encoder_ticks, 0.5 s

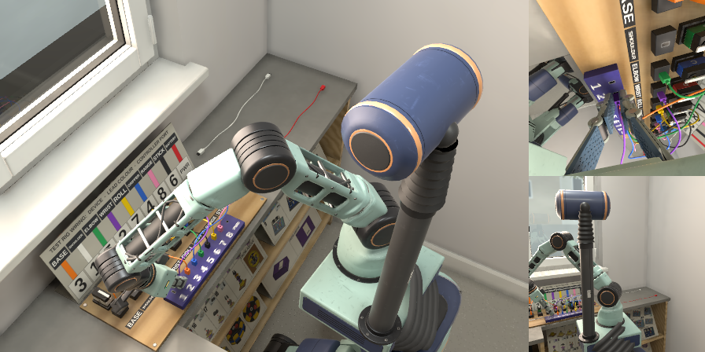R joints -57 38 -3 96 -20 70 148, 358 285 58, 8 -50 -86, 99 12 2, 11. Torso joints 218. Base. Camera -216 727 1187, 40 -54 -74, -81 -59 0
1403,2481,2010,3136,1818,2848,3730,11,218,0,0,2048

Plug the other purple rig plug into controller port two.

1405,2487,2010,3140,1818,2835,3730,0,217,0,0,2048
